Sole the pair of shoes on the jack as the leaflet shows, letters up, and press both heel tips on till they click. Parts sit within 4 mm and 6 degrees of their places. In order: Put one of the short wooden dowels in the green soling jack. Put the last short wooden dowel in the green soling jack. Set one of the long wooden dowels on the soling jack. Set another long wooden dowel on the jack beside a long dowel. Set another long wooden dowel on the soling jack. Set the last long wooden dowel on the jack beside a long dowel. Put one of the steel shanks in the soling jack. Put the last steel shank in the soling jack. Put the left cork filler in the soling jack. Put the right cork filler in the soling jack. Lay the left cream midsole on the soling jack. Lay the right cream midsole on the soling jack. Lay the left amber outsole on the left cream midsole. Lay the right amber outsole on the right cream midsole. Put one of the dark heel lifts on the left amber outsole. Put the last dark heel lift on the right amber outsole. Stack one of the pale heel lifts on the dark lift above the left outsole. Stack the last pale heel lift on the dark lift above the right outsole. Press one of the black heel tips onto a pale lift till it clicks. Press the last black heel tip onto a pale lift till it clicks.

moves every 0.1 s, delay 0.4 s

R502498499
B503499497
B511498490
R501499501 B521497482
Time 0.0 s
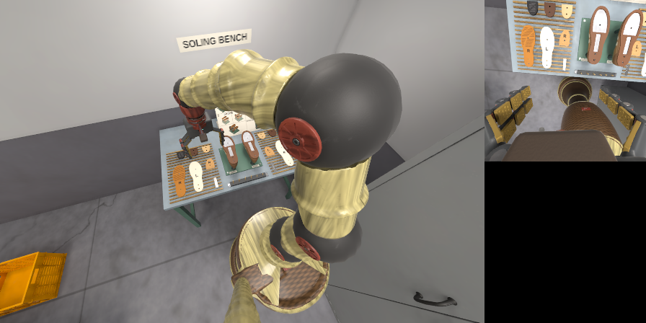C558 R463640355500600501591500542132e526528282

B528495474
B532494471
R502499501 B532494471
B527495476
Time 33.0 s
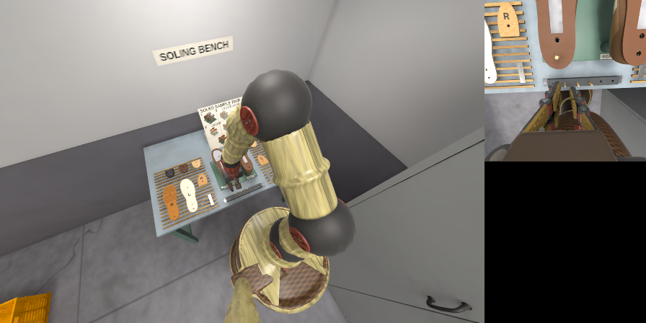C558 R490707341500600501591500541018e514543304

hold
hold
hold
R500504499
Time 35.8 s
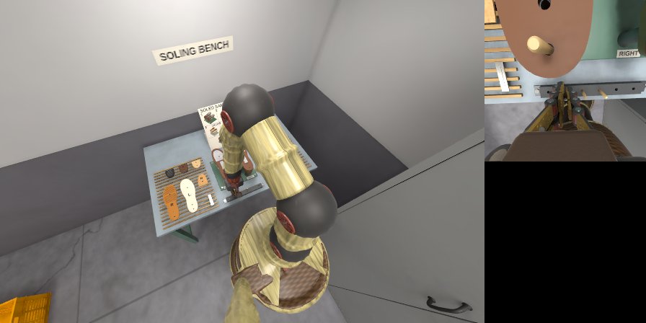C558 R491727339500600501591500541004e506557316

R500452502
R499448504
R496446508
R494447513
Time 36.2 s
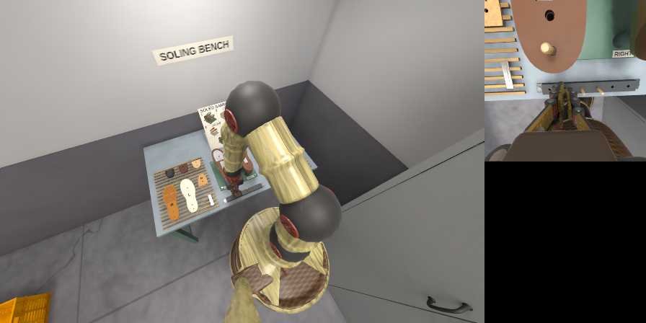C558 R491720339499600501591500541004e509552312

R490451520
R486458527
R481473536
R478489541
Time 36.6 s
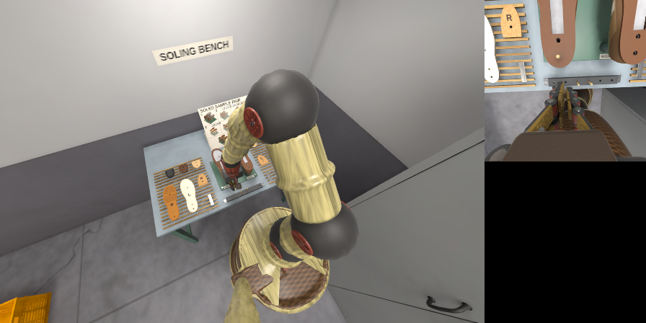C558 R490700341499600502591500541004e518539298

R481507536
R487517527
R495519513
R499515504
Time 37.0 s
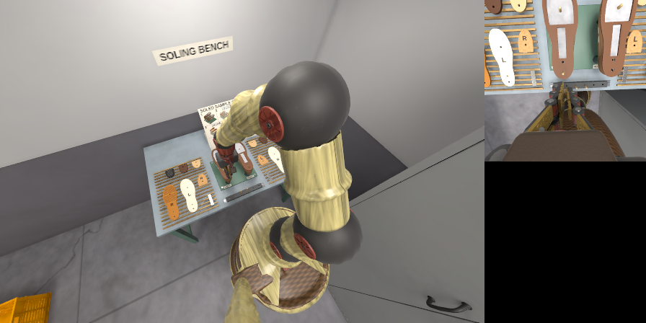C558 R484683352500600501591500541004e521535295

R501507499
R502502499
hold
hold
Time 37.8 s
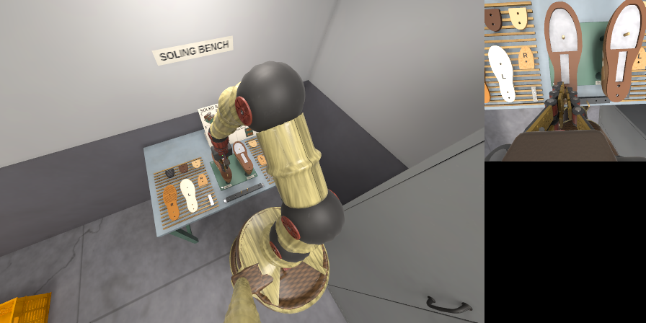C558 R478691363500600501591500541004e514541306

hold
R501498499
hold
hold
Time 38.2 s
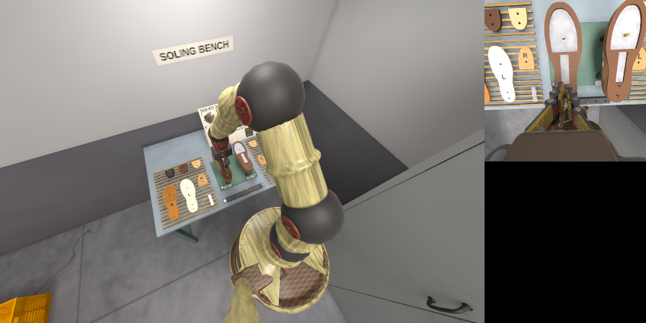C558 R478691363500600501591500541004e514541306

R502499499
hold
R502500499
R502503500
R502506501
R502506501
R501505500
R501505499
R502507499
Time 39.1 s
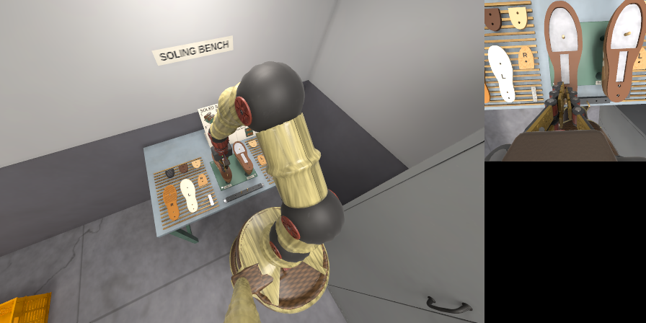C558 R478692363500600501591500541004e514542307

R502508499
R502506499
hold
hold
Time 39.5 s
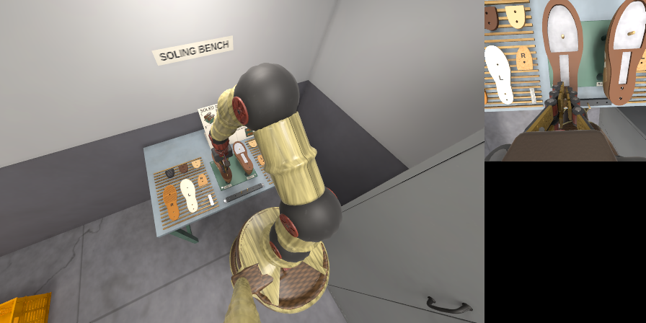C558 R478695363500600501591500541004e512543308

hold
R501499499500500500512
hold
hold
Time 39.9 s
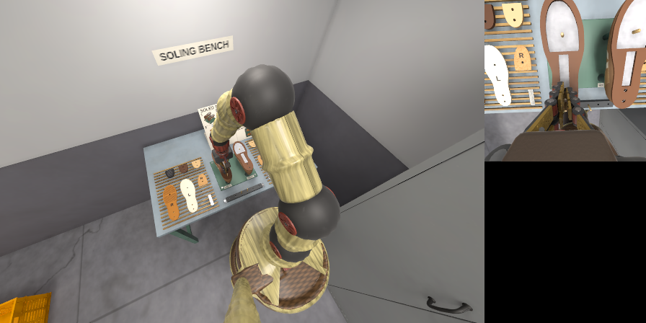C558 R478698363500600501591500541004e512544310

hold
hold
hold
hold
hold
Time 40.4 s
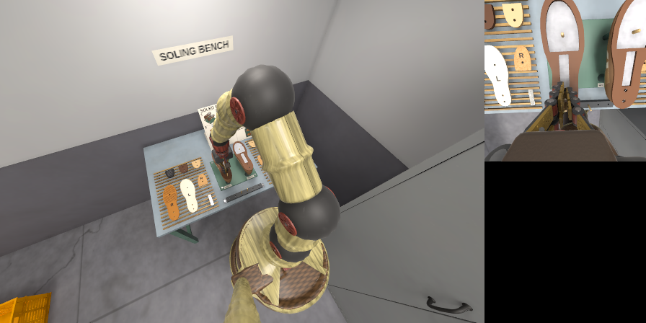C558 R478698363500600501591500541005e511544310

R502494500
R502486500
R502475499
R503464497
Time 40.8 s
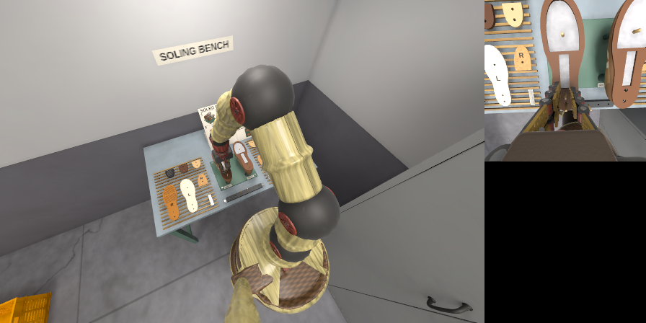C558 R478698363500600501591500541018e511544310

R507463494
R514472488
R522490482
R528509476
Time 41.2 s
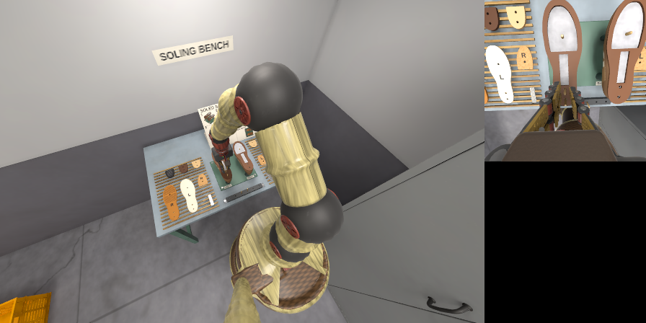C558 R478691363500600501591500541018e514542307

R530526473
R530535473
R527541476
R524545479
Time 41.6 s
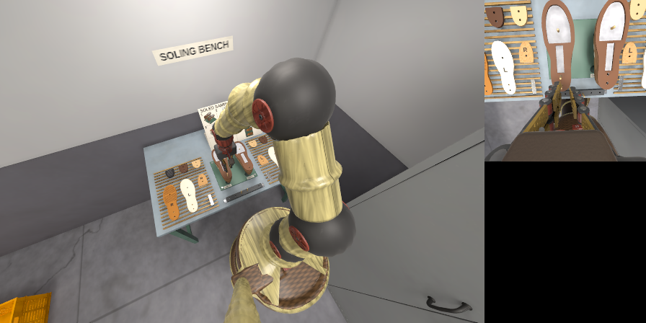C558 R484683358499600501591500541018e520536298

R519545484
R513543488
R508535493
R504525496
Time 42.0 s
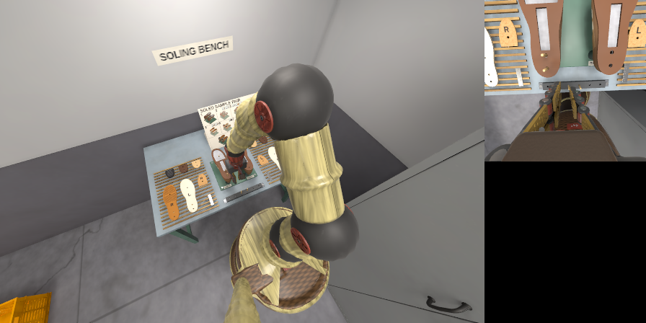C558 R496699348499600501591500541018e521539300

R502513498
R501504499
R502500499
hold
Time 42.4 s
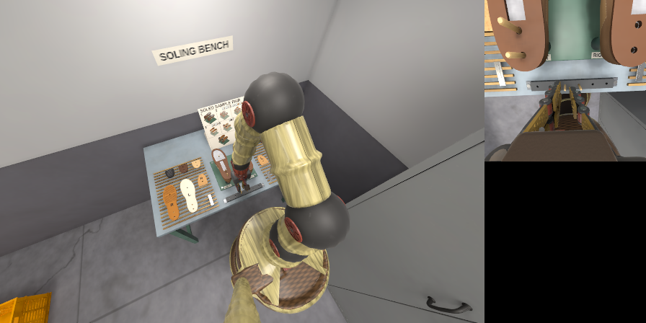C558 R500716343500600500591500541018e517548311

hold
hold
hold
R500503499
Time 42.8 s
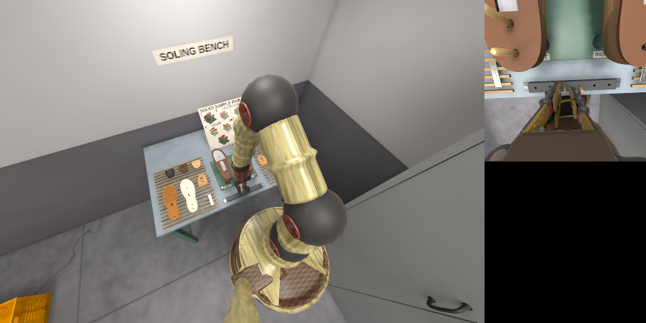C558 R500719343500600501591500541018e515550314

R500509499
R500513499
R501513500
R501511500
R502509499
hold
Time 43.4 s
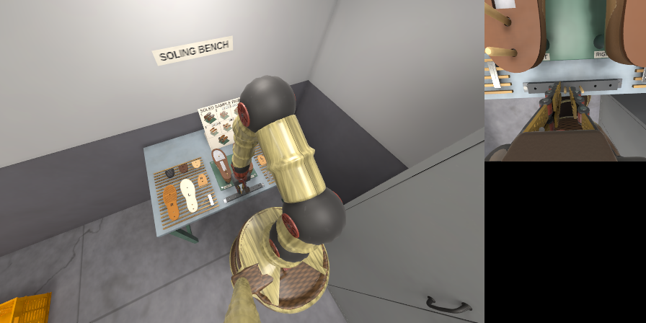C558 R500721343500600501591500541018e514552315

R501500499
hold
hold
R501499500
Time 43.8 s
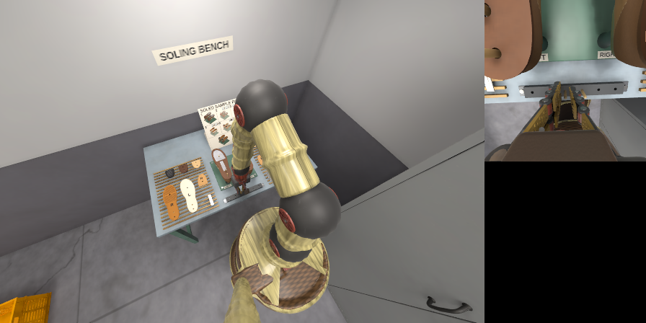C558 R500726343500600501591500541018e512556319

hold
R501499500
R501499501
hold
hold
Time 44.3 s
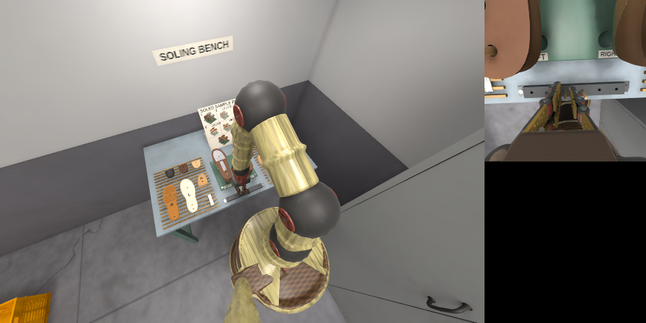C558 R500727343500600501591500541018e512556319

hold
R501499499500500500482
hold
hold
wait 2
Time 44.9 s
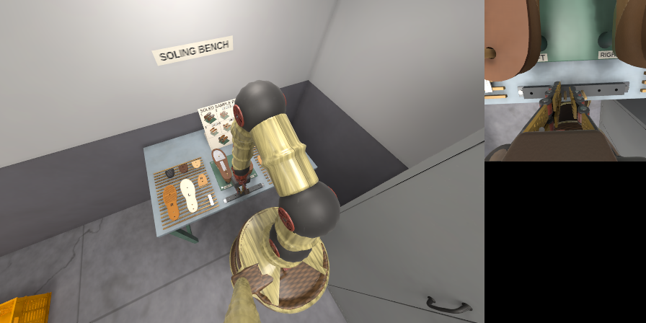C558 R500727343500600501591500541018e512557320

hold
hold
hold
hold
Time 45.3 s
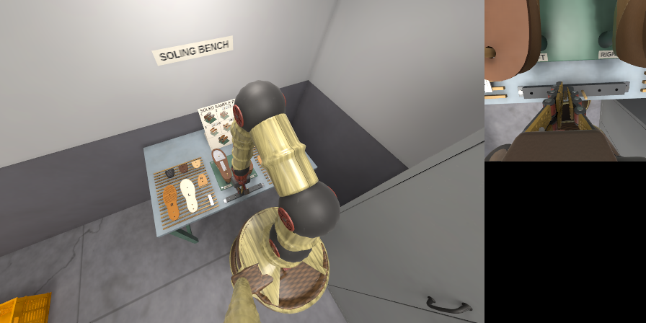C558 R500727343500600501591500541006e512557320

hold
R501495500
R501488500
R502478500
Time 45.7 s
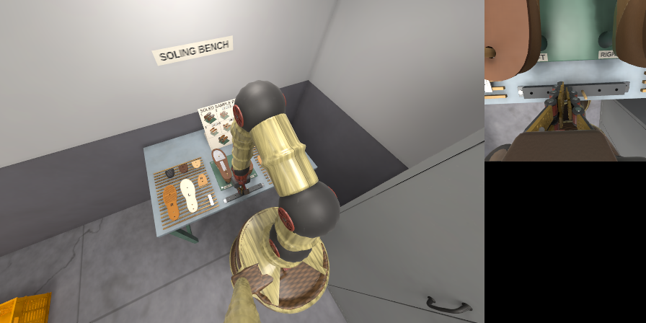C558 R500727343500600501591500541004e512557320

R502469500
R503460502
R504453506500500500500
R506451512
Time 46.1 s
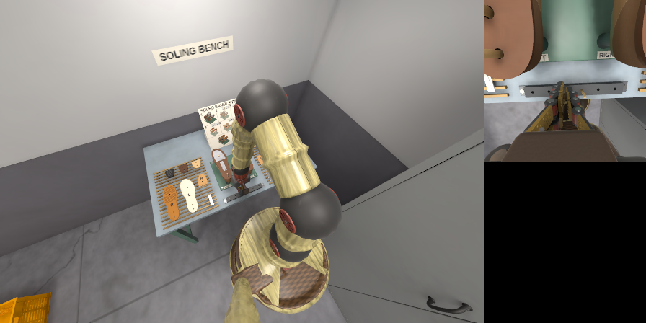C558 R500724343500600501591500541004e513555318

R508453518
R510457525
R513462532
R515469537
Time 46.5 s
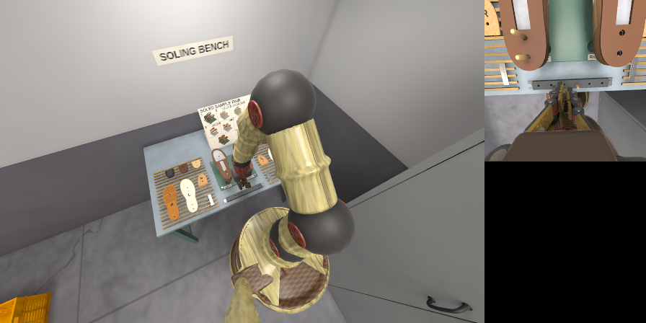C558 R501707345499600502591500542004e519544307

R516477539
R515489536
R513502529
R509511519
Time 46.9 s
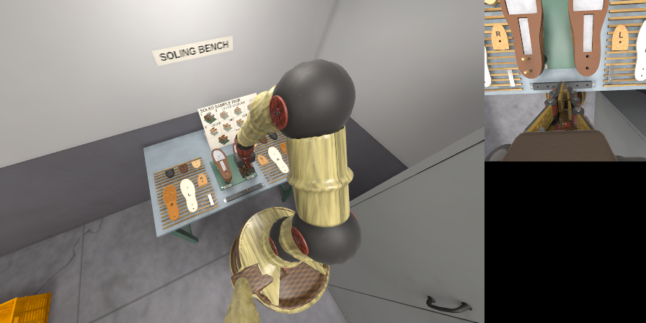C558 R505690357499600501591500542004e527537299

R505514509
R502510502
R501504498
hold
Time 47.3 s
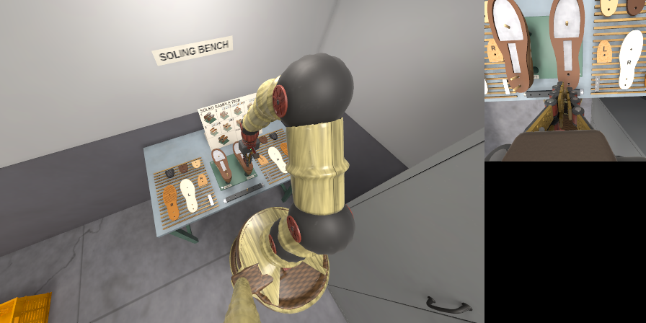C558 R510688370500600501591500541004e528538304

hold
hold
hold
R501503501
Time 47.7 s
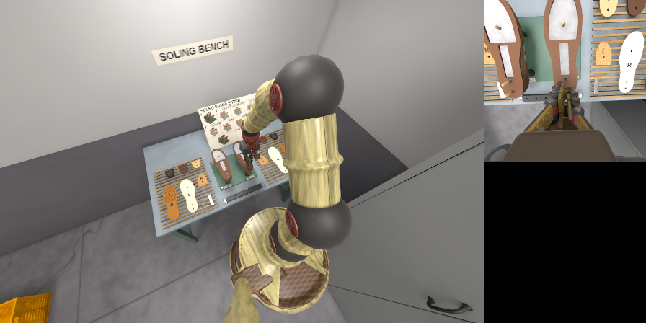C558 R511692371500600501591500542004e528540308

R502506501
R502507500
R501505499
R501505499
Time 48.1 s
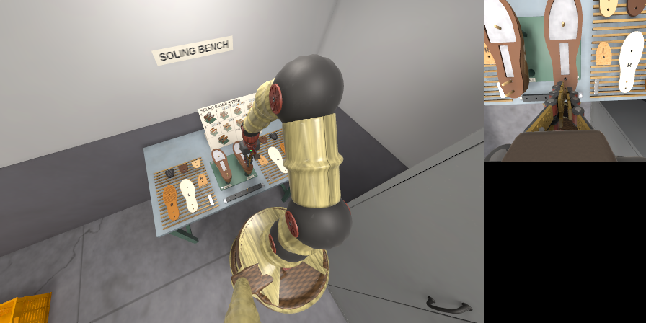C558 R511692371500600501591500542004e528540308

R501506499
R501508499
R501508500
hold
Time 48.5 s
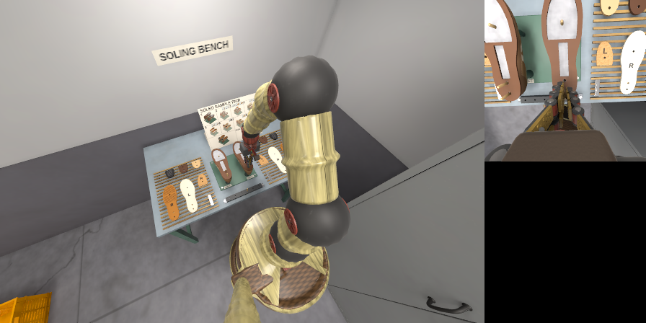C558 R511695372500600501591500542004e527541311

R500500500
hold
hold
R501499500500500500512
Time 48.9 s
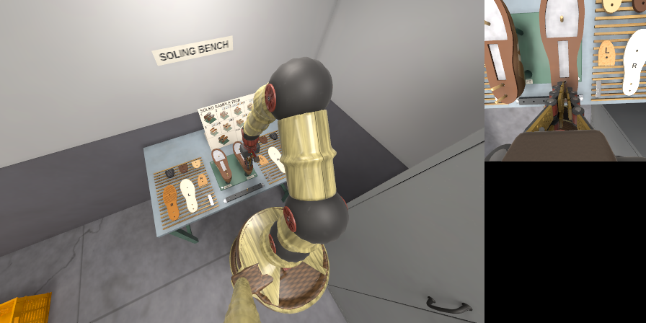C558 R511698372500600501591500542004e527543313

hold
hold
hold
hold
hold
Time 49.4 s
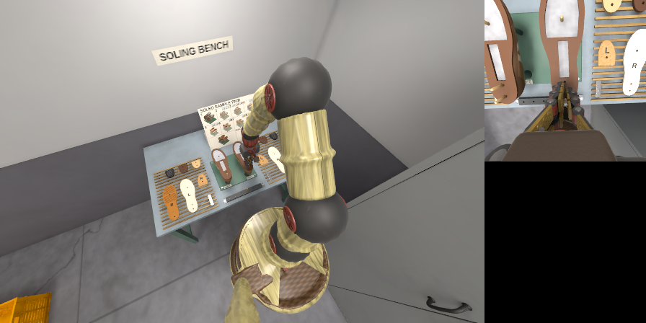C558 R511698372500600501591499541004e526543314

hold
hold
R500495499
R500488499
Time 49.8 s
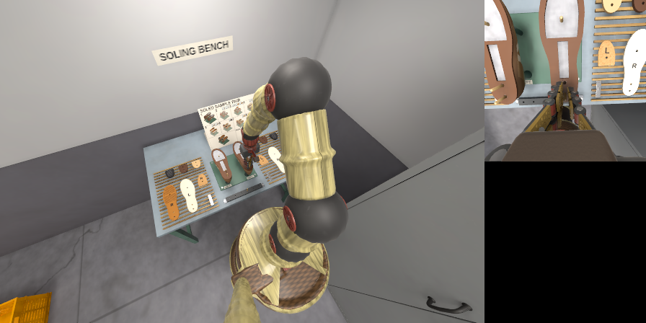C558 R511698372500600501591499541013e527543313

R501479498
R501469497
R500469491
R499476483
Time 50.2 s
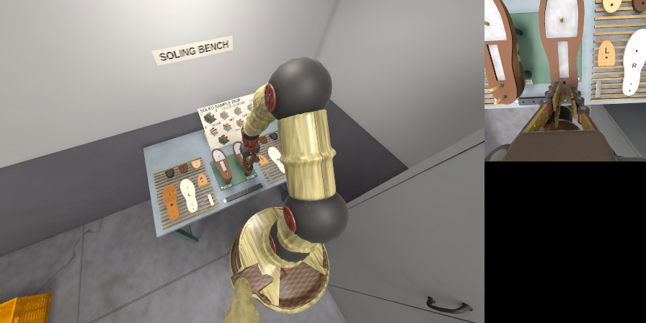C558 R511698372500600501591499541018e527543313

R498491472
R498506463
R498522461
R498533465
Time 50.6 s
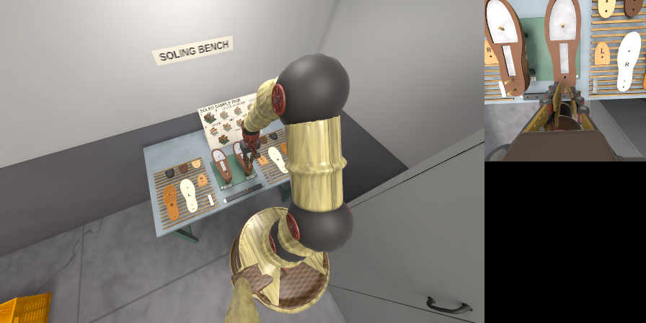C558 R511688370500600501591499541018e529538304

R499541473
R500546481
R501545487
R501540492
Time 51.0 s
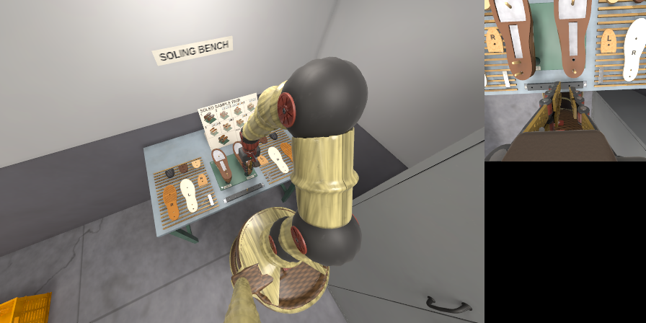C558 R510689357500600502591499541018e529536298

R501531496
R501521498e492516522
R501511499e495509514
Re498505507
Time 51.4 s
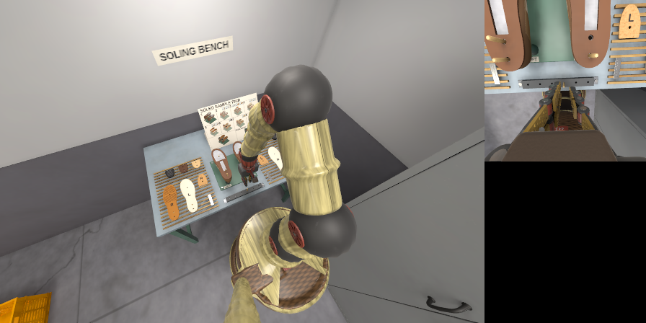C558 R509708349501600501591499541018e524544308

R501500499
hold
hold
R501504499
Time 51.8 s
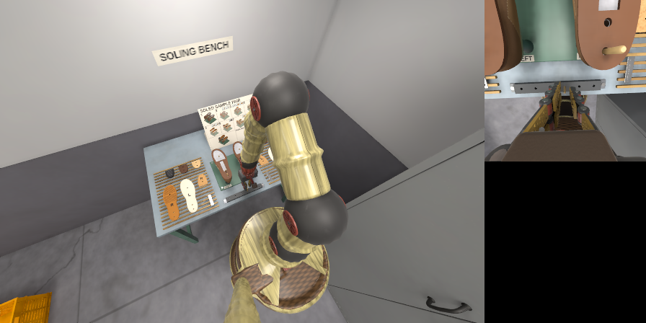C558 R509719347500600501591499541018e520551316

R500509498
R500512498
R500513499
R501511500501500501500
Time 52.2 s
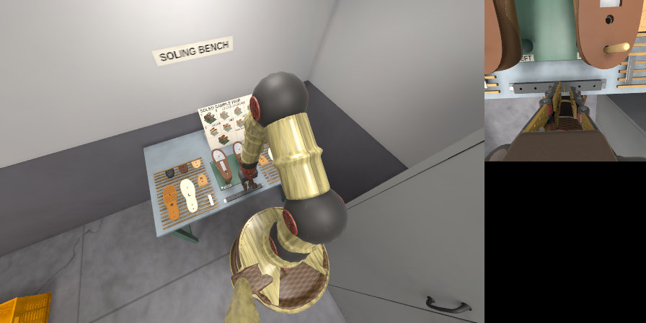C558 R509719348500600501591500541018e520551317

R502509499
hold
R501500499500500500500
hold
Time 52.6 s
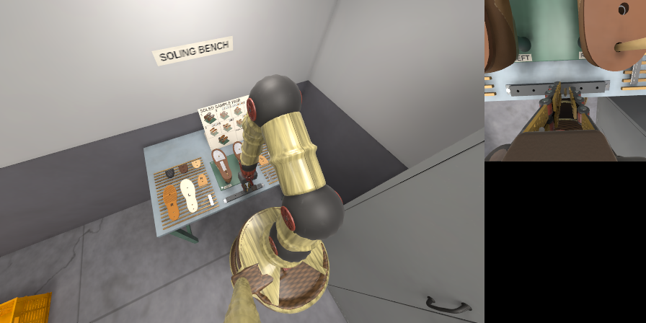C558 R509724347500600501591500542018e519555321

hold
R501499500500500500482
hold
hold
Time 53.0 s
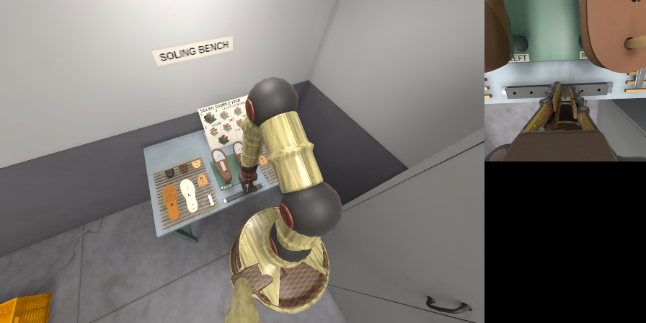C558 R509727347500600501591500542018e518557322

hold
hold
hold
hold
